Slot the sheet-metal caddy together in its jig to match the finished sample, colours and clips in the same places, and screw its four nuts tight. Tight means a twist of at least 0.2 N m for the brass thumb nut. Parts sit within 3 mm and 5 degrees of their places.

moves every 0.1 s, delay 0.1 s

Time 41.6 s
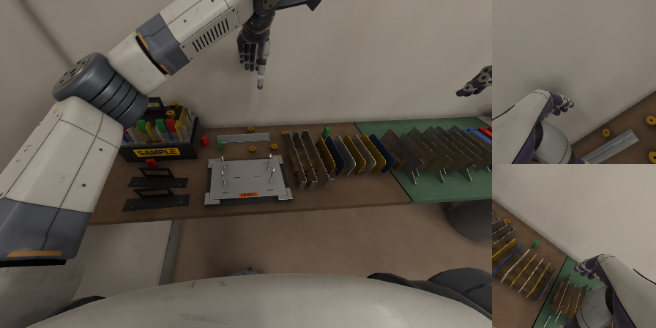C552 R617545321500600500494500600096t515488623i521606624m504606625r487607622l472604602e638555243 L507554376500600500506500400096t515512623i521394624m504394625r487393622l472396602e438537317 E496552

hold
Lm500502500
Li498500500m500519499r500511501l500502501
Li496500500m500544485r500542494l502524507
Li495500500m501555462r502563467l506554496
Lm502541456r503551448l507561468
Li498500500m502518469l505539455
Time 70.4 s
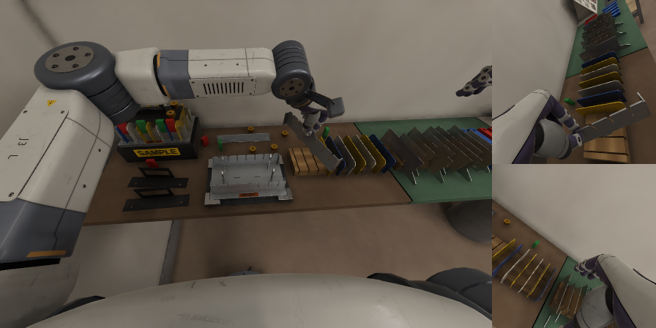C552 R617545321500600500494500600096t515488623i521606624m504606625r487607622l472604602e639554242 L543579341506600505417508444000t515460624i517449626m507456564r491459558l479459552e438533316 E496552

L462500488500471500500
L461499488500471500500e483480491
L461499488499471501500m500499500r500499499e487480491
L461499488499470501500
L462500488499470501500
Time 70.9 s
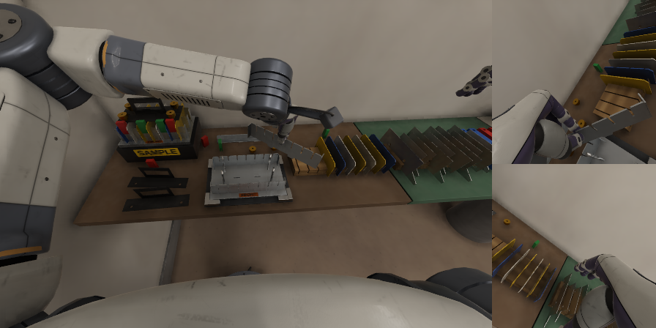C552 R617545321500600500494500600096t515488623i521606624m504606625r487607622l472604602e639554243 L522579335504600507456508410000t515460624i517449626m507455563r490458556l478458551e426523312 E496552

L462501488500471501500
L461502488499471501500
L463509489499471501500e499493497
L469519491499473501500e504500501
L482535494499482501500e509512507
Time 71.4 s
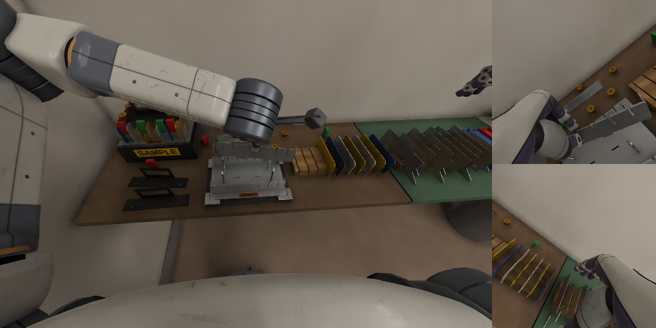C552 R617545321500600500494500600096t515488623i521606624m504606625r487607622l472604602e639555243 L502582329500600508507508401000t515460624i517449626m507455563r490458556l478458551e422518309 E496552

L494546498e511523511
L500543500e511522510
L500533500500500501500e510516507
L500517499
hold
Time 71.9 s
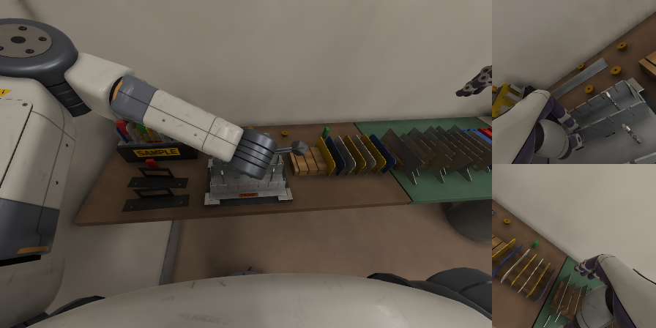C552 R617545321500600499494501600096t515488623i521606624m504606625r487607622l472604602e639554242 L499601328498600508517508402000t515460624i517449626m507455563r490458556l478458551e427527313 E496552

hold
hold
L500499501500499500500
L500501502501497500500
L500503503503495499500
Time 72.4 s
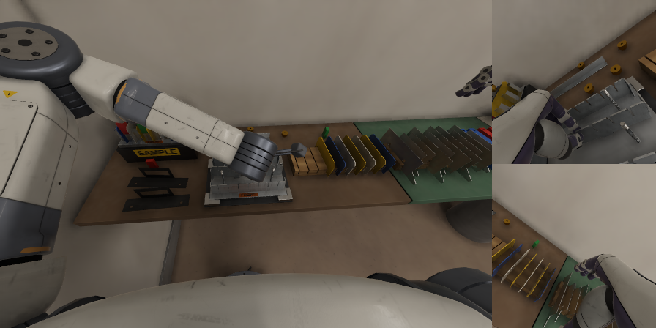C552 R617545321500600500494501600096t515488623i521606624m504606625r487607622l472604602e639554242 L499601328498600508518508402000t515460624i517449626m507455563r490458556l478458551e427527314 E496552

L500503502
L500502501
L500501501
L500501500
L500501498
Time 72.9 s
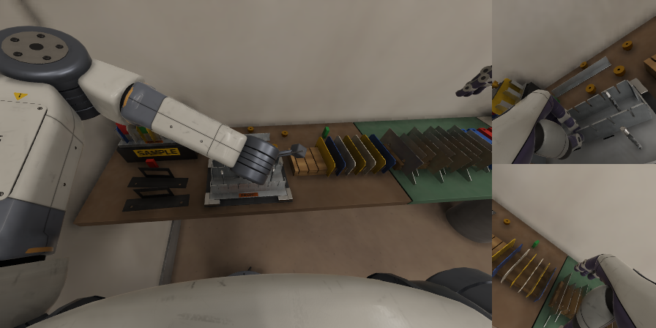C552 R617545321500600500494501600096t515488623i521606624m504606625r487607622l472604602e639554242 L499603329499599511522511403000t515460624i517449626m507455563r490458556l478458551e429529314 E496552

L500501497
L500501496
L500501496
L500501496
L500500496
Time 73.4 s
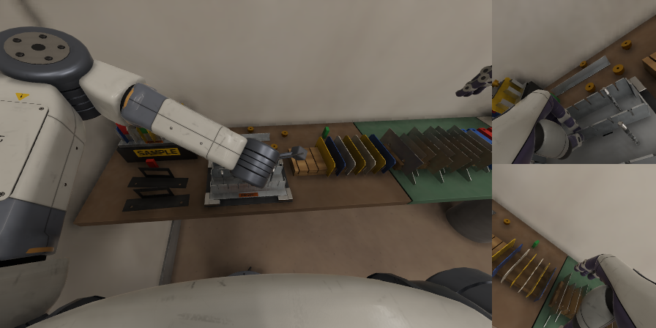C552 R617545321500600500494500600096t515488623i521606624m504606625r487607622l472604602e638554243 L499603327499599511522511403000t515460624i517449626m507455563r490458556l478458551e429529315 E496552

L500500496t503487496i502512496
L500500497
L501500497
L501500497
hold
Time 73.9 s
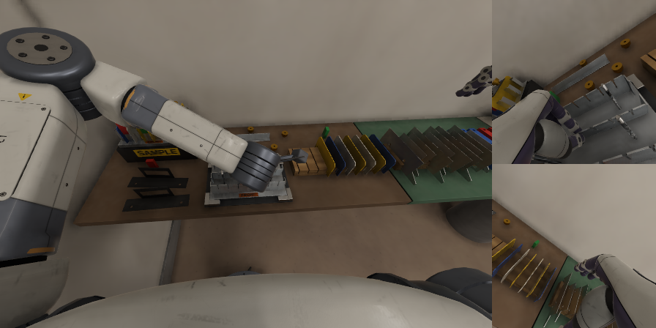C552 R617545321500600499494501600096t515488623i521606624m504606625r487607622l472604602e639554242 L499603326499599511522511403000t515462625i517450625m507455563r490458556l478458551e430529315 E496552

L500500499
L500500499
hold
hold
hold
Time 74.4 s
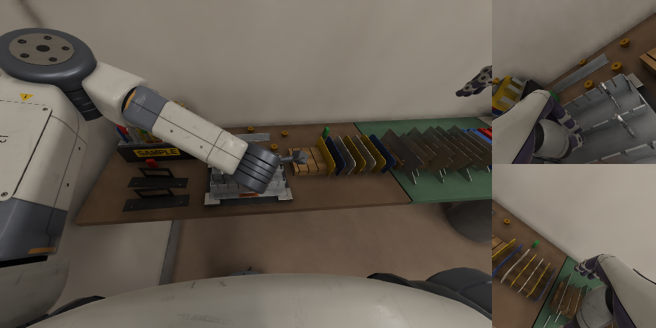C552 R617545321500600500494501600096t515488623i521606624m504606625r487607622l472604602e638554242 L499603325499599511522511403000t515462625i517450625m507455563r490458556l478458551e430529315 E496552

L500500501t503485494i501509496
L500500503
L500500505
L500501505500499501500
L499501504i502513496
L500501504
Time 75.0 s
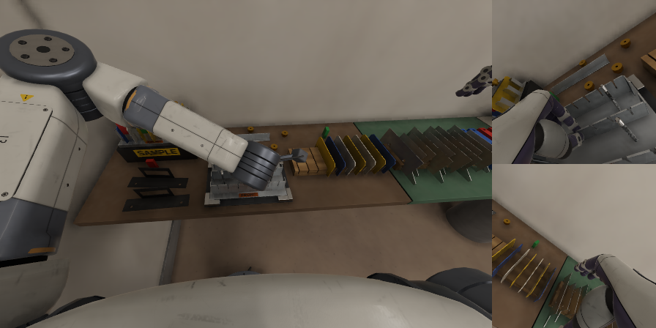C552 R617545321500600500494501600096t515488623i521606624m504606625r487607622l472604602e639554242 L499604327498599511523511403000t516460624i516448626m507455563r490458556l478458551e430530315 E496552

L500501503
L500503501
hold
hold
hold
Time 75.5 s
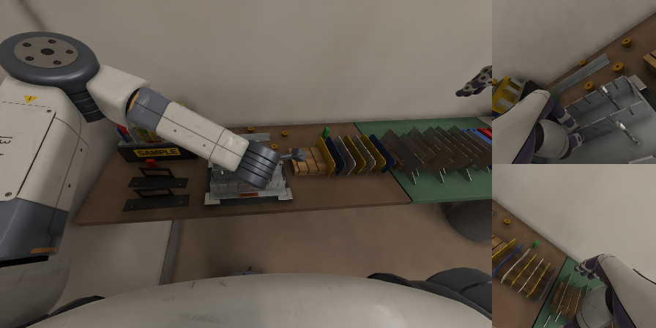C552 R617545321500600500494500600096t515488623i521606624m504606625r487607622l472604602e639554243 L499605328498599511523511403000t515460624i517448626m507455563r490458556l478458551e430530315 E496552

hold
Ri499500500m500493500r500499500
Ri497500500m500467494r500480501l501492504
Ri495500500m501445473r501448487l503463506
Ri495500500m502449457r502437457l507439486
Rm502472461r502458447l506447460
Rr502486461l505473456
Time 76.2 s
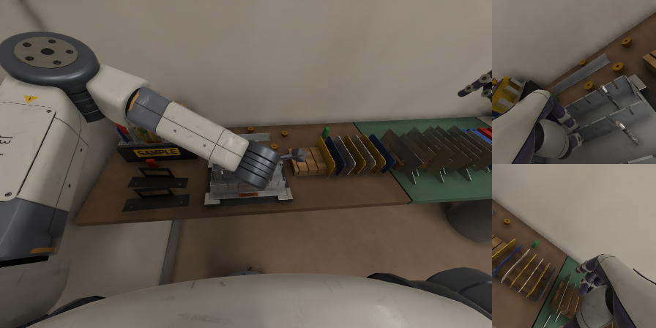C552 R617545321500600500494500600075t515488623i516605624m505552600r488554607l474565607e639554243 L499605328498599511523511403000t515459624i517448626m507455563r490458556l478458551e430530315 E496552

Rm500497492r501499487l501495474
Rm500500494r500500498
Rr500500498l501500498 Lt503488495
Rr500501497l500500498
Rr500500498
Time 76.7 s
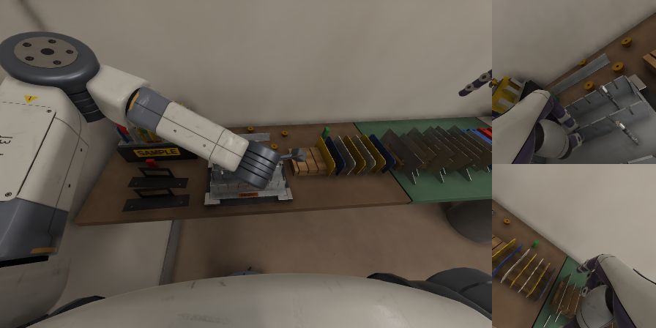C552 R617545321500600500494500600071t515488623i515605624m506544575r490540569l479538564e638554243 L499605328498599511523511403000t515460623i517448626m507455563r490458556l478458551e430530315 E496552

Rr500500498l500500498 L500501500t501494498i501506498
Rr500500499 L500500500t500500501i500499500
L500499500t500502500i500498500
Rl500501499 Lt500504500i499496500
Lt500508500i498490500m500501503r500501502l500501502
Lt500508500i499491499m500502506r500501504l500501504
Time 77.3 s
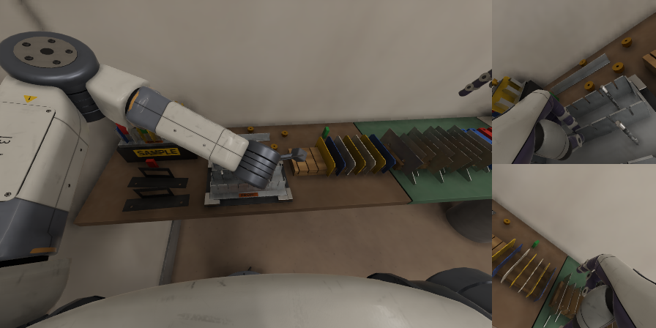C552 R617545321500600500494500600072t515488623i515605624m506544574r490540566l479538561e638554242 L499605328498599511523511403000t515462624i516446626m507455563r490458556l478458551e430530315 E496552

Rt500511502i500483502l500500499 L500495500t500503501i499495500m500501504l500501503
L499488500m500502505r500501506l501502503
Rt500513501i500485501 L496477503i500501500m500502504l501502503
Rt500510500i500490500 L491466508t500499500r500501505e481481491
Rt500509500i500489500 L485458513498500499500m499500502r500500502l500500502e472477486
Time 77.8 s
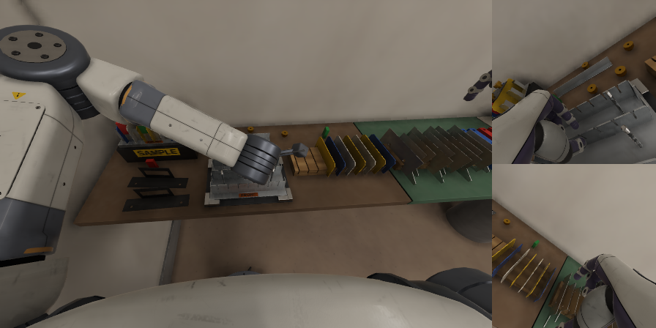C552 R617545321500600500494500600052t515499625i515589626m506544574r490540566l478539560e638554242 L498600328498599511523511403005t515468625i515438626m507458570r490460563l479461556e428528314 E496552

Rt500510500i500489500 L480454517m499499502r500500502e468475482
Rt500509500i500489500 L478452520497500499500l500500501
Rt500509500i500487500 L477452521l500500501
Rt500509500i500487500 L477453520498500500500m500499501
Rt500509499i500493499 L477454520497500500500m500499501
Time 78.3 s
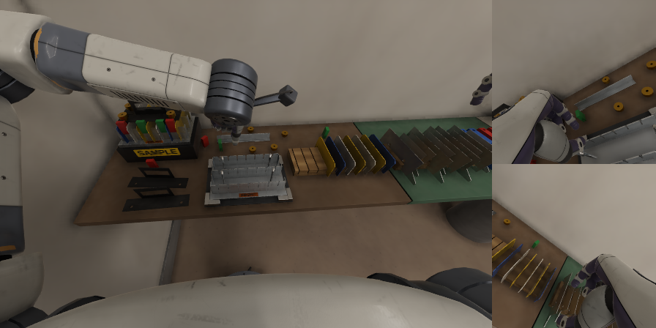C552 R617545321500600500494500600029t515514625i515572626m506544574r490540566l478539560e639554243 L488576337499600507523507403004t515467625i515439625m506457573r490460566l478461559e412517305 E496552

Rt500510499i500493499 L477453521m500499501
Rt500511500i500496500 L476453521498500500500e484488484
Rt500511500 L477455520498500500500e488488486
Rt500502499i501496499 L478455520498500499500l501500501e492489488
Rt501511497i502487496m500500498r500500498l501501498 L481461518498500499500
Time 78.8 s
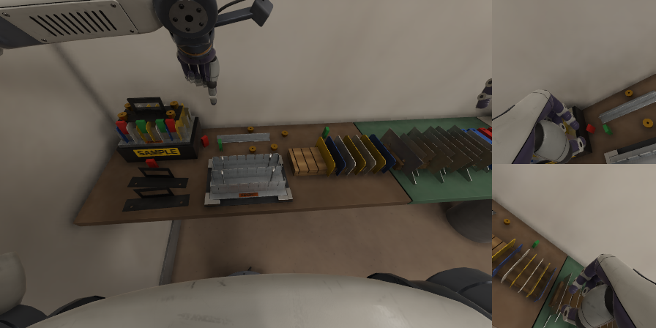C552 R617545321500600500494500600008t515529625i515561626m506544574r490540566l478539560e639554243 L476551348499600503523503403004t515467625i515439625m506456574r490460566l478461559e402511297 E496552

Rt500502499i500497499m501500500r500501500l501500500 L484469514
Rt501510498i501493498m500500499r500500499l500500499 L490480509
Rt501513496i502490496m500500497r500500497l500500497 L496491504500500500500
Rl501500497
Rt499494503i498510503m500500502r500500502l500500502
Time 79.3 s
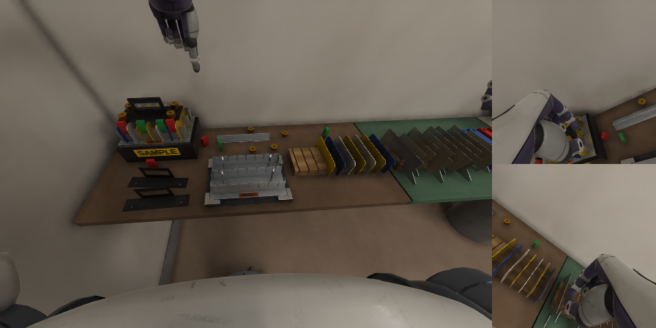C552 R617545321500600500494500600000t516539622i517551623m506544572r490540564l479539558e639554243 L470537354501600500523500403004t515467625i515439625m506456574r490460566l479461560e401508295 E496552

Ri498510503m500500502r500500502l500500502
Rt499494502m500500502r500500502l500500502
Rm500500501r500500501l500500501
hold
R501502500500499500500
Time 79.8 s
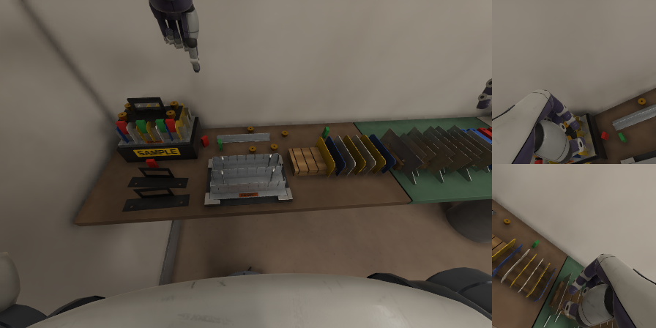C552 R617545321500600500494500600003t515533624i516560625m506544574r490540565l479539559e638554243 L470538354500600500523500403004t515467625i515439625m506456574r490460566l479461560e401508295 E496552

R501504500499498500500
R502506500499497501500e499504501
R502507500499496501500e499506501
R502509500498495501500e499507502
R501511500498494501500e499507502
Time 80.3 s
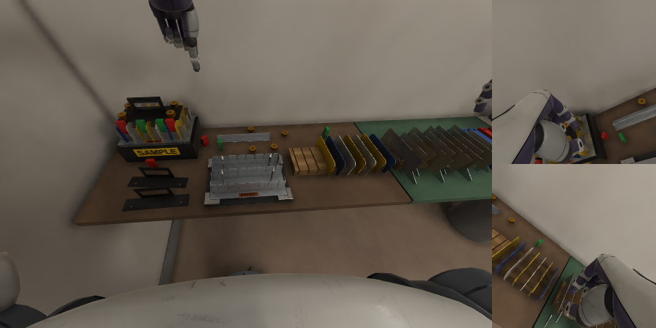C552 R618548321500600498489502599003t515533624i516560625m506544574r490540566l479539559e638556242 L470537354500600500523500403004t515467625i515439625m506456574r490460566l479461560e401508295 E496552

R501514501498493502500e499509501
R501515502498492502500e499510501
R500517503498491502500e499511502
R498518503498490503500e499512502
R496518505499488503500e498513505
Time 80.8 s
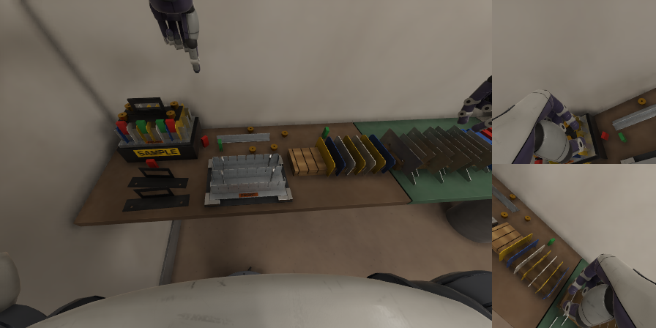C552 R618556322497600494474505597003t515533624i516560625m506544574r490540566l479539559e638561243 L470538354500600500523500403004t515467625i515439625m506456574r490460566l479461560e401508295 E496552

R495519506499487503500e498513506
R492520508499486503500e497514509
R489521509500485504500e497514510
R486519511501484504500e496514513
R484519512501483504500e495515516
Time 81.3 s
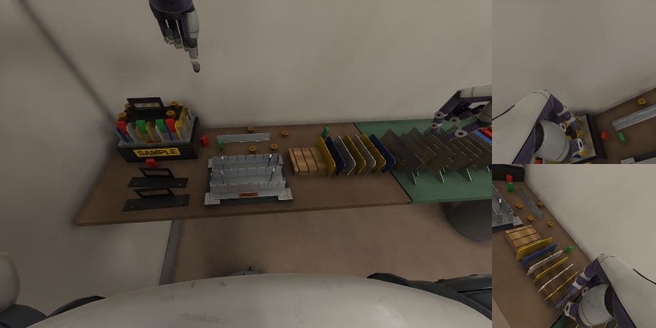C552 R614566325492599491451504587003t515533624i516560625m506544574r490540566l479539559e637567247 L470537354500600500523500403004t515467625i515439625m506456574r490460566l479461560e401508295 E496552

R481517513501482504500e495512518
R479516514502482503500e495510518
R477514514503482503500e494509520
R475512515503481503500e493508521
R474510515503481502500
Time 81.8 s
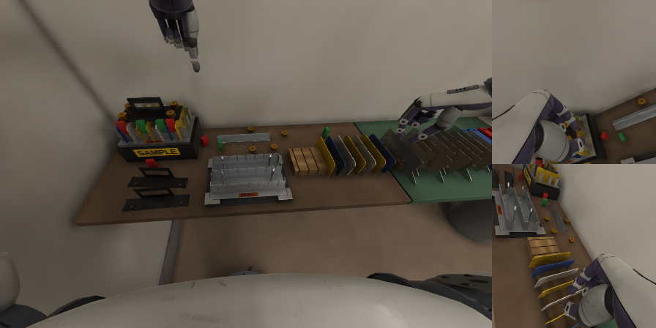C552 R603574333490599491425498566003t515533624i516560625m506544574r490540566l479539559e634573256 L470537354500600500523500403004t515467625i515439625m506456574r490460566l479461560e401508295 E496552

R474509515504482502500
R475507513504483502500e493502522
R474505512504483501500e494498520
R476503512504484500500e495495518
R477502511504485500500e494495519
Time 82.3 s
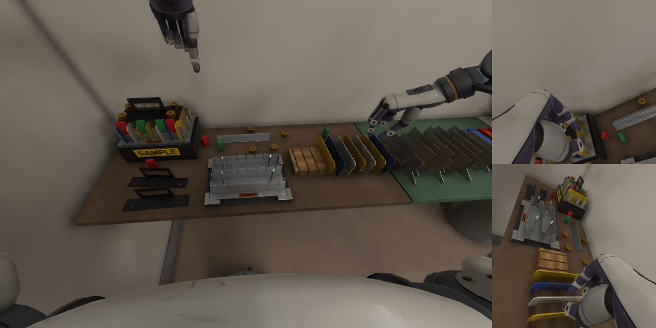C552 R589578340490599494408493538003t515533624i516560625m506544574r490540566l479539559e631575268 L470538354500600500523500403004t515467625i515439625m506456574r490460566l479461560e401508295 E496552

R479501510504487500500e494496517
R481500508504488500500e495494515
R483500507503489500500e495494514
R486499506503491500500e496494511
R488499505503492500500e497494509
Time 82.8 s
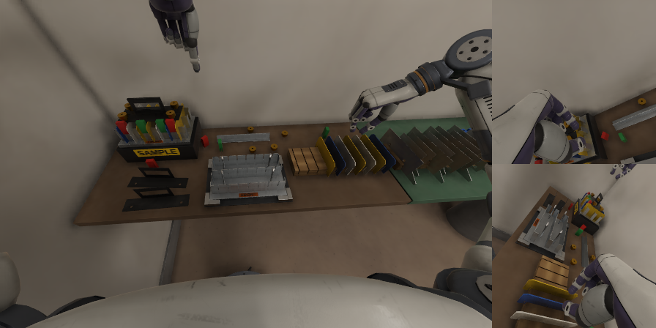C552 R579578345491600498402492516003t515533624i516560625m506544574r490540566l479539559e628572277 L470538354500600500523500403004t515467625i515439625m506456574r490460566l479461560e401508295 E496552

R491500503502494499500e498494507
R494500502501495499500e498496506
R496499502e498498504
R498500501e499499502
R499500500e500499500
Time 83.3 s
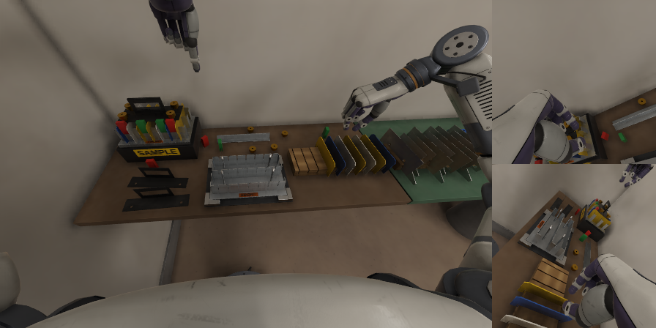C552 R575578346492600500401492506003t515533624i516560625m506544574r490540566l479539559e626569281 L470537354500600500523500403004t515467625i515439625m506456574r490460566l479461560e401508295 E496552

hold
hold
hold
R500507500500499500500
R500516500
R500528500
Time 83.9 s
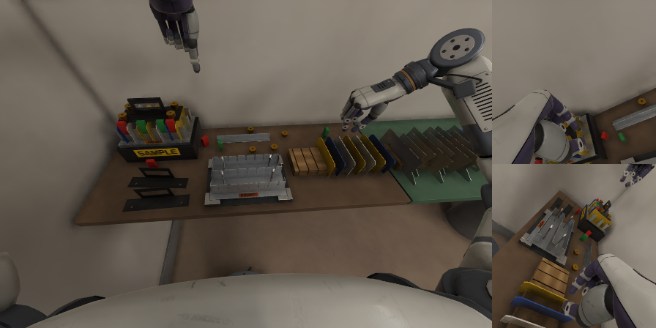C552 R575580346492600500400492506003t515533624i516560625m506544574r490540566l479539559e626569281 L470538354500600500523500403004t515467625i515439625m506456574r490460566l479461560e401508295 E496552

R501535500501500500500
R501534500
R500526500
R500515500
hold
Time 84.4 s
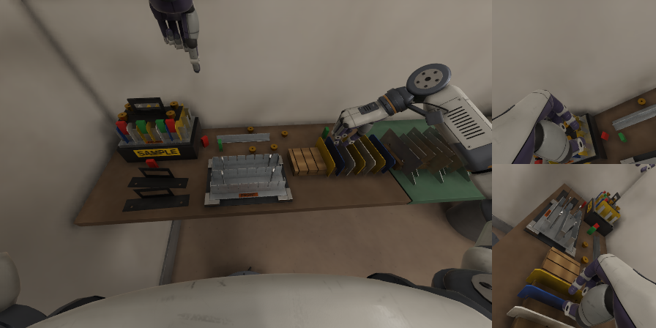C552 R575595346492600501400492506003t515533624i516560625m506544574r490540566l479539559e628574276 L470538354500600500523500403004t515467625i515439625m506456574r490460566l479461560e401508295 E496552

R500500500
hold
R500500500
R500506500
R499511499
R499514499
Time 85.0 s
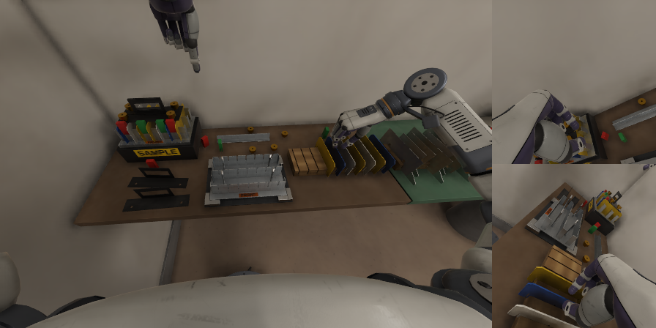C552 R575597346492600501400492506003t515533624i516560625m506544574r490540566l479539559e628574275 L470538354500600500523500403004t515467625i515439625m506456574r490460566l479461560e401508295 E496552

R500512500
R501508500
Rt500505500i501495500
hold
Rt500505500i500495500
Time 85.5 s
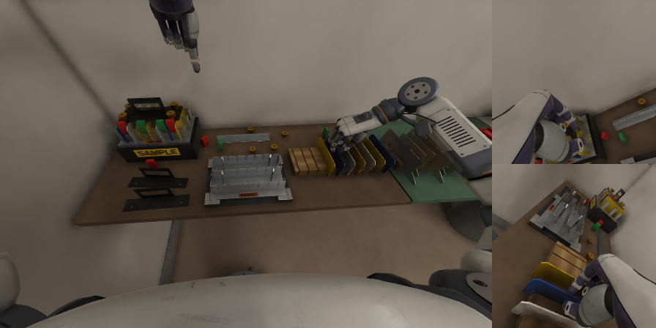C552 R575602346492600501400492506000t515535624i516558626m506544574r490540566l479539559e628575274 L470538354500600500523500403004t515467625i515439625m506456574r490460566l479461560e401508295 E496552

Rt500504500i500495500
Rt500504500i500495500
Rt500504500
R500499500t500503498i501495498
R500491500t501507497i502491497m500500498r500500498l500500498
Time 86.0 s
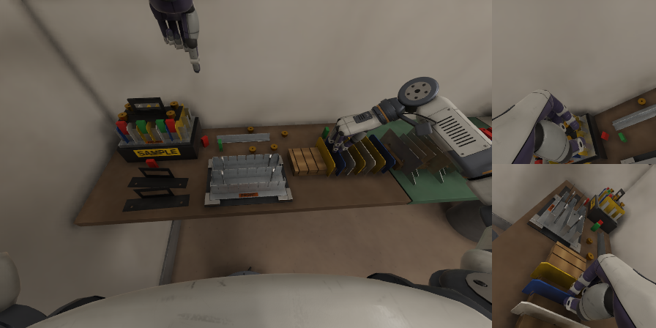C552 R575601346492600501400492506000t515539625i516553626m506544574r490540566l479539559e628575274 L470538354500600500523500403004t515467625i515439625m506456574r490460566l479461560e401508295 E496552

R500479500t501512495i502487495m500500497r500500497l501500497
R499463500m500500497
R498451500i502489496m500500497r500500497l501501497e497486514
R493445499m500500497r500500497
R485447497m500500497l500500498
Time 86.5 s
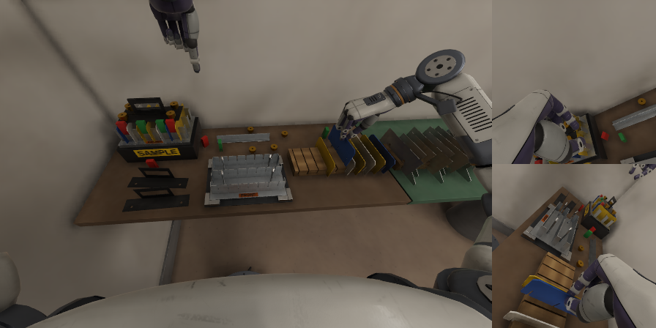C552 R575585346492600501400492506000t515540624i517552626m506544570r490540562l479540556e627572277 L470538354500600500523500403004t515467625i515439625m506456574r490460566l479461560e401508295 E496552

R468460493t502511496m500500497r500500497l500500498
R452475490
R442490489m500500497r500501497l500501498
R439496488
R440500488m500500497l500501498e481503523
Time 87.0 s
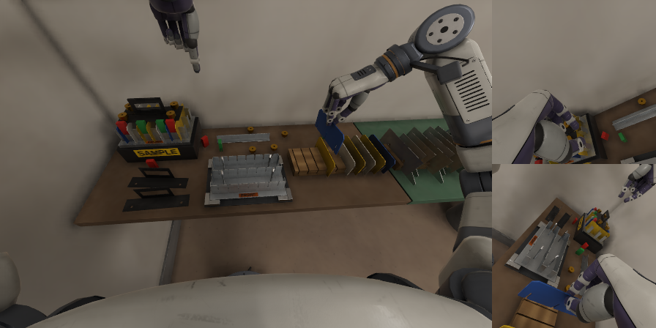C552 R553570342493600501400493506000t515540624i517552626m506544566r491540558l479540553e621569289 L470538354500600500523500403004t515467625i515439625m506456574r490460566l479461560e401508295 E496552

R440500487m500501498r499501499e479502524
R440500488
R439499488
R440499488r500501499l500501500
R440500487
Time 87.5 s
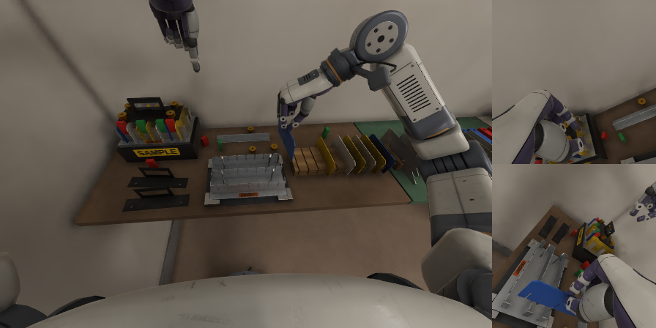C552 R522570336493600501400493506000t515540624i517552626m506545563r490541557l478541551e608570303 L470537354500600500523500403004t515467625i515439625m506456574r490460566l479461560e401508295 E496552

R440500487
R440500488
R440501488
R442506488
R450519489
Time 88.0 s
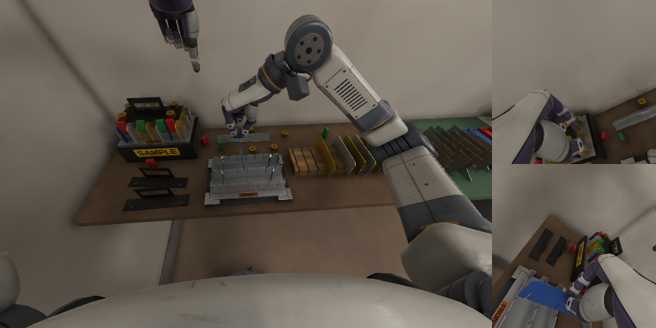C552 R490570329493600501400493506000t515540624i517552626m506545563r490542556l478542551e587569317 L470538354500600500523500403004t515467625i515439625m506456574r490460566l479461560e401508295 E496552

R462531492
R480534496
R494531499
R501519501
R501507500
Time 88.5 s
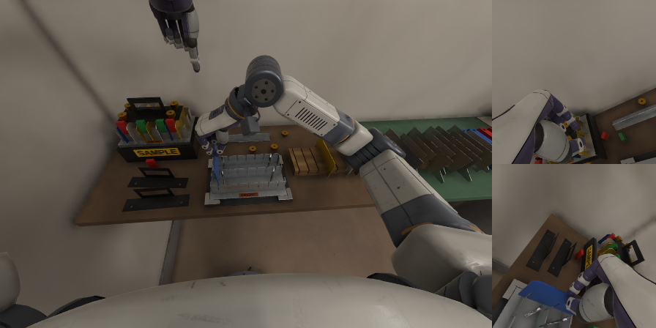C552 R476585327493600501400493506000t515540624i517552626m506545563r490542556l478542551e575576319 L470538354500600500523500403004t515467625i515439625m506456574r490460566l479461560e401508295 E496552

Rt503511496r500501500
hold
hold
R501501500501502502500
R501502499502503504500
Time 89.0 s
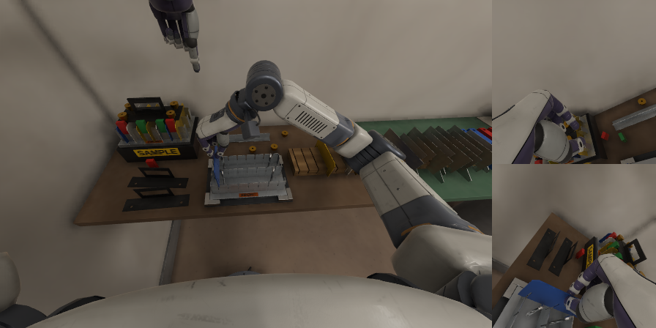C552 R476586327492600501400492506000t516540624i517552626m506545563r490543556l478542551e576577318 L470538354500600500523500403004t515467625i515439625m506456574r490460566l479461560e401508295 E496552

R501502498502504504500e509503496
R501502498502504504500
hold
R500501499501501501500
R500502500
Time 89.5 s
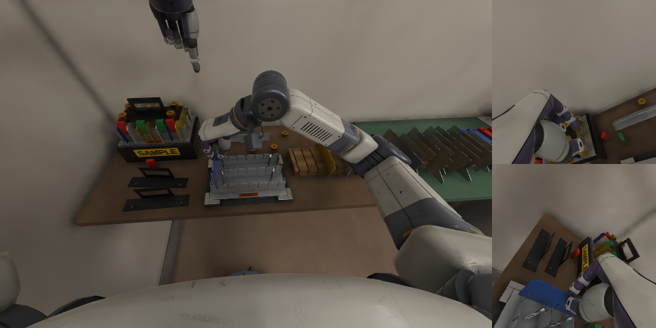C552 R476587326486599505402486511000t516540624i517552626m506545563r490543556l478542551e580580316 L470538354500600500523500403004t515467625i515439625m506456574r490460566l479461560e401508295 E496552

R500504500
R500505500
R500505500
R500505500
R500505500
